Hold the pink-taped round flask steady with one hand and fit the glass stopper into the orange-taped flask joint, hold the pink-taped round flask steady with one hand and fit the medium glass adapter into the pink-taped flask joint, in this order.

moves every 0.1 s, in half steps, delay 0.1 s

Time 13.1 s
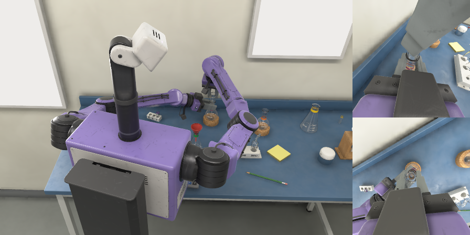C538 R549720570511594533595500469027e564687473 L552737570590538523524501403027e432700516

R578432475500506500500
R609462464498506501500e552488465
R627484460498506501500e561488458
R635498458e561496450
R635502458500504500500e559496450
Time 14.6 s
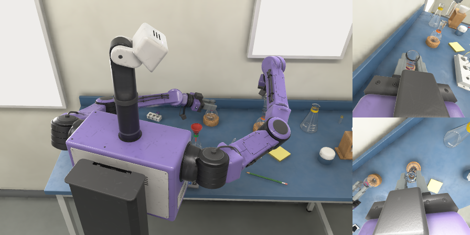C538 R610713551514594531592500460027e586681454 L552737570590538523524501403027e431700516

hold
hold
hold
R500506500
R501512502
R500522500
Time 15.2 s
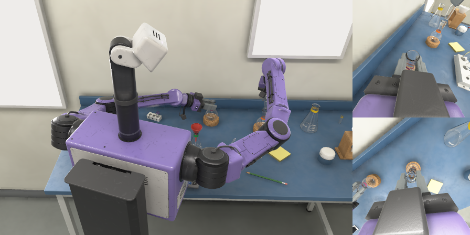C538 R610715551513594531591500460027e586682454 L552737570590538523524501403027e431701516

R500530500
R500538500
R500544500
R500548500
R500544500e498524497
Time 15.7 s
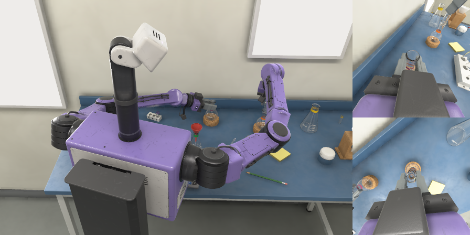C538 R611721551513594531591500460027e587684453 L552737570590538523524501403027e431701516

R498536501
R498528501
R498518501
hold
hold
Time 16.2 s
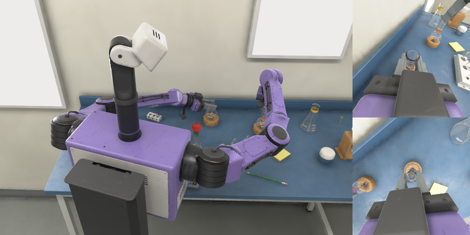C538 R610728551514594531591500460027e586688453 L552737570590538523524501403027e432701515

hold
R500502500
R499496498
R499494498
R499492498
R500492500
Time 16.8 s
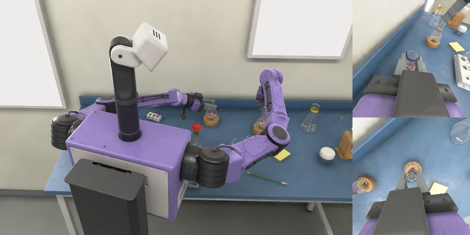C538 R610728551513594531591500460027e586687453 L552737570590538522524501403027e432700516

hold
hold
hold
R498504501
R498510501
hold
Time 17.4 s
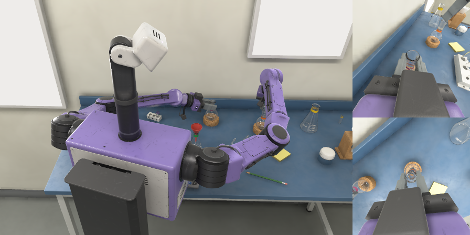C538 R610727551513594531591500460027e586687453 L552737570590538523524501403027e432700516

hold
hold
R500504500500500500515
R500504500500500500509
hold
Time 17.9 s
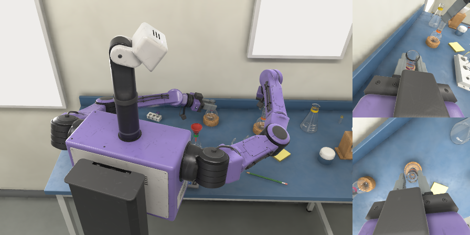C538 R610728551514594531591500460043e586687453 L552737570590538523524501403027e432701515

hold
R502496499
R500480500
R499458498500502500500
R490432487500508500500
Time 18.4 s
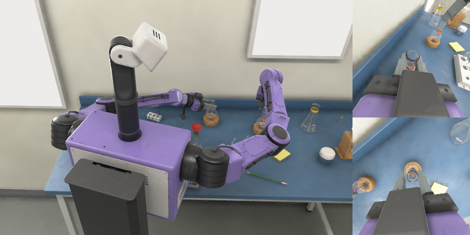C538 R610727551514594531591500459036e587687453 L552737570590538523524501403027e432700516

R479418473500514500500e517478481
R458436444500520500500e533492449
R437468416500522500500e543504424
R421502396498522501500e547508406
R414520388498522501500e542506401
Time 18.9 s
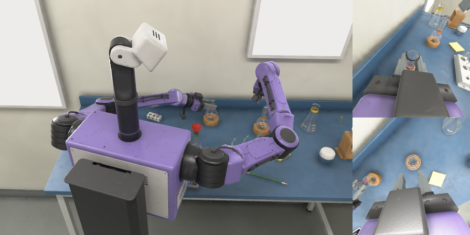C538 R603715542518594530586500449036e591684446 L552737570590538523524501403027e432701516

R410528386498522501500e534500408
R410532386497522502500e527498415
R412540389497522502500e520498423
R420550399498522504500
R441560423498520501500
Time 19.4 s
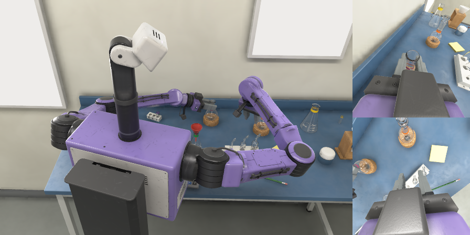C538 R585721519522594527577500437036e599685427 L552737570590538523524501403027e432701516

R462566450498516501500
R481556476 L500500500
R491540489
R498520497498502501500
hold
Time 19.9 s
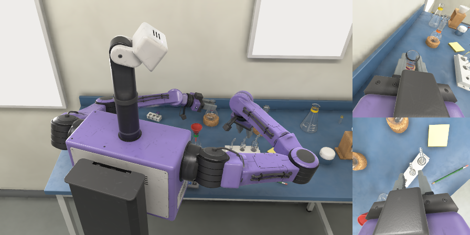C538 R579732511524594525572500430036e600686421 L552737570590538523524501403027e432700516

hold
hold
R500516500
R500534500
R499556498e499520494
R499568498e497526495
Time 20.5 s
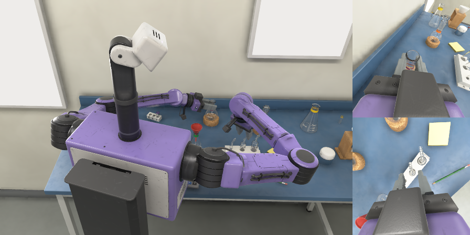C538 R579733511524594524571500430036e600686421 L552737570590538523524501403027e432700516

R499570498
R500562500
R498546501
R498530501
R498514501
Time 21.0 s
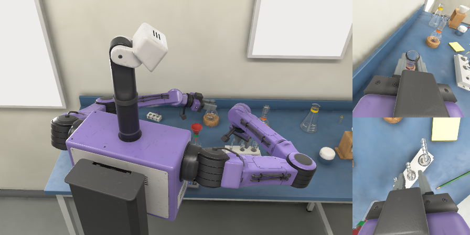C538 R579747511524594524571500430036e599691420 L552737570590538523524501403027e431700516

hold
hold
hold
R500500500500500500464
hold
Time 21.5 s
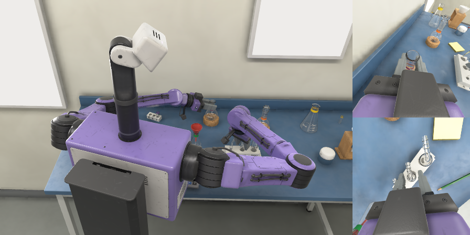C538 R579749511524594524571500430036e599691421 L552737570590538523524501403027e431700516

hold
hold
R499498498
R499490498
R500478500
R500458500
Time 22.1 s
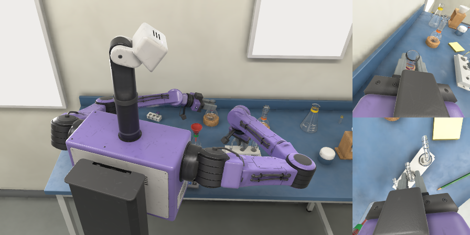C538 R579749511524594524571500430022e599691420 L552737570590538523524501403027e431700516

R500438500500498500500
R500418500500492500500
R500404500500486500500e504476495
R499388503500478500500e503474498
R493382508500470500500e501476506
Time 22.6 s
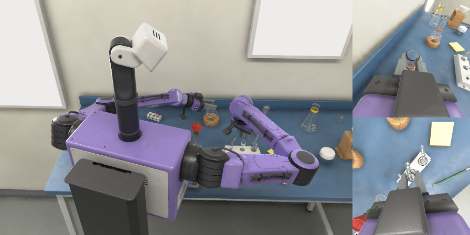C538 R579734511523594526575500434022e600687420 L552737570590538523524501403027e431701516

R484388532500462500500
R470404559500458500500
R456434588500458500500
R447458607500462500500
R443478617500464500500e460512614
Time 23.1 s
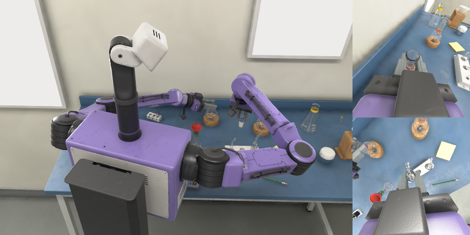C538 R574714521515594530590500456022e599683427 L552737570590538523524501403027e432700515

R441484620502464499500e451510614
R442486622502464499500e442514610
R440488623502464499500
R439488621502464499500
R439488621504464500500
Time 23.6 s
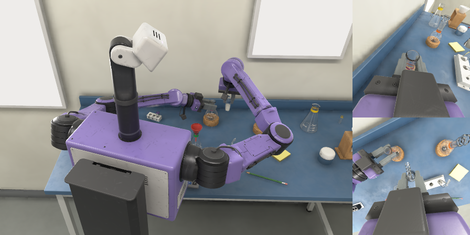C538 R562710546506595532598500481022e588684451 L552737570590538523524501403027e431700516

R441490618504464500500e411492594
R444496611504466500500
R457514585502470499500
R471530558502474499500
R487534529
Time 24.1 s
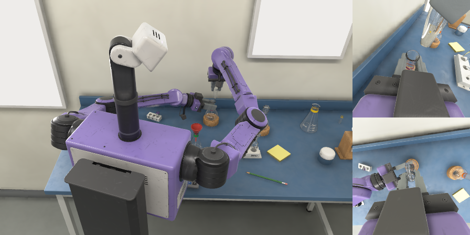C538 R550710567498594533600501505022e570682470 L552737570590538523524501403027e431700516

R495528512
hold
hold
hold
hold
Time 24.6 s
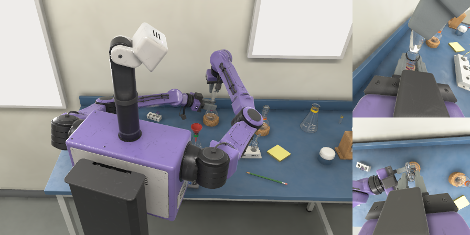C538 R549714570496594534599500510022e567683471 L552737570590538523524501403027e431700516

hold
R500508500
R500516500
R500524500
R502530499501498502500
R502540499e503526494
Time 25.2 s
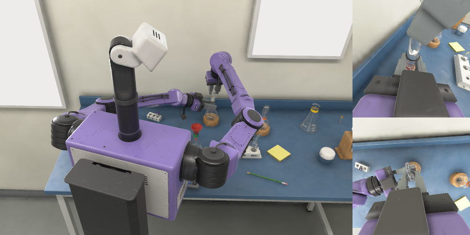C538 R549716570496594534599501510022e567684471 L552737570590538523524501403027e431700516

R500546500e500530496
R500548500500500500500
R498544501
R500538500
R500528500
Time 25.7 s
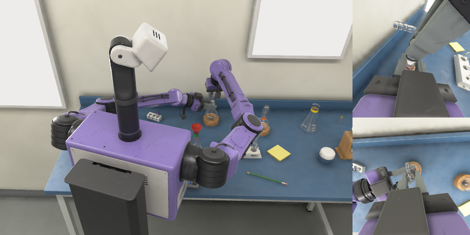C538 R549726570495594534599501511022e568689470 L552737570590538523524500403027e432701516

R501518502
hold
hold
hold
R500502500
R500496500
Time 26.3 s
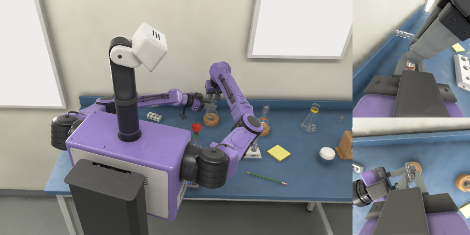C538 R549728570496594534599501511022e568690470 L552737570590538523524501403027e432700515

hold
hold
hold
R500496500500500500528
hold
hold
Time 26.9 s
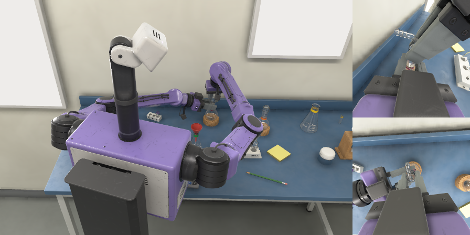C538 R549728570496594534599501511023e568690470 L552737570590538523524500403027e432700516

hold
R500492500
R499478498
R499454498e499484503
R500428500e497470506
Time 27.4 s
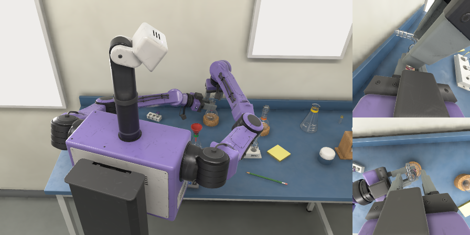C538 R549726570496594534599501511050e568689470 L552737570590538523524501403027e431700516

R500408500e493462508
R500396500e489452513
R500402500
R502418499
R500442500
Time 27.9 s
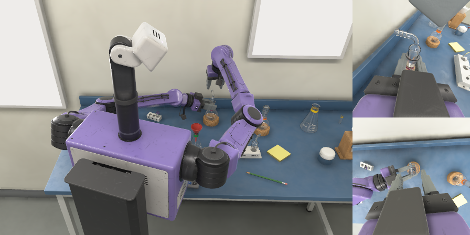C538 R550707570495594534599501511050e567681472 L552737570590538523524501403027e432700515

R500464500
R500480500
hold
hold
hold
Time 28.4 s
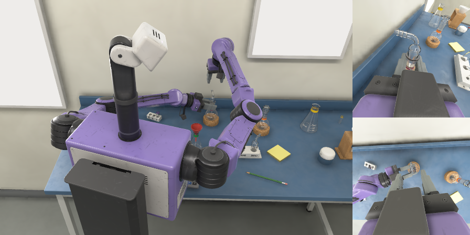C538 R549701570495594534599501511050e566676473 L552737570590538523524501403027e432700515

L500500500500500500533
hold
hold
hold
L497498499
L484492496
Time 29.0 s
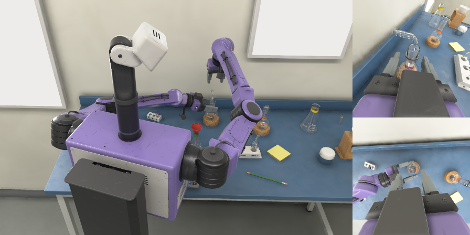C538 R550701570495594534599501511050e566676473 L552737570590538523524501403060e432700515

L465484492
L437472488
L417466481
L413466479e399452524
L425472479e413462514
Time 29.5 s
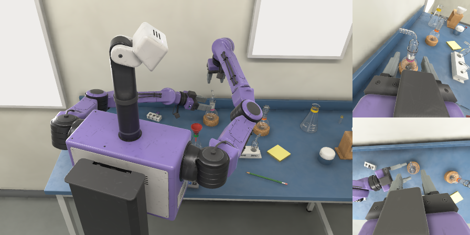C538 R550701570495594534599501511050e566676473 L542733568590537523525501403060e421695520

L449480484e441476506
L468486489e465484504
Le482492501
hold
hold
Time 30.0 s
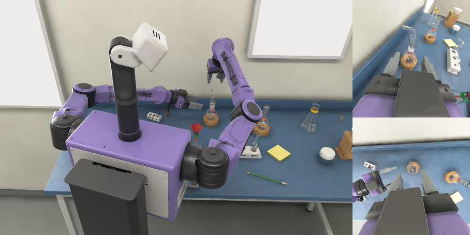C538 R550701570495594534599501511050e565676473 L533729566590538523524501403060e408688521

hold
hold
hold
hold
hold
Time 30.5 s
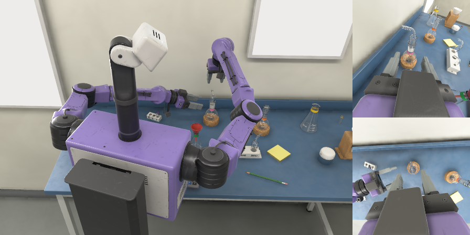C538 R550701570495594534599501511050e565676473 L533729565590538523524501403060e408688521

hold
hold
hold
hold
hold
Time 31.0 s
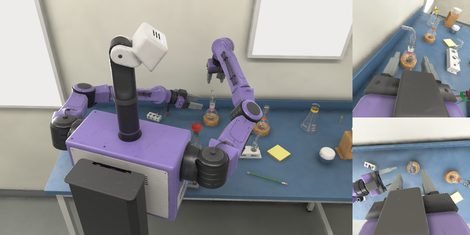C538 R550701570495594534599501511050e565676473 L533729565590538523524501403060e408688521

done
